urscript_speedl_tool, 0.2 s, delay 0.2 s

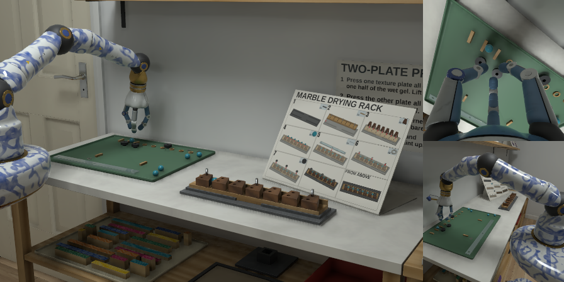R -292 521 2162, -13 97 18, 85 21 -49, 23, tips 0 -20 147, 17 10 147, -17 10 147. Base. Camera 597, 0 26 97, 100 1 0

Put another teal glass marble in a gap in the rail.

speedl(in_tool([0.012, -0.014, 0.015, 0.01, 0.00, -0.02]), a=5)
rq_move(214)
set_thumb([0.000, 0.000, 0.000])
set_index([0.000, 0.000, 0.000])
set_middle([0.000, 0.000, 0.000])
set_base([0.000, 0.000, 0.00])
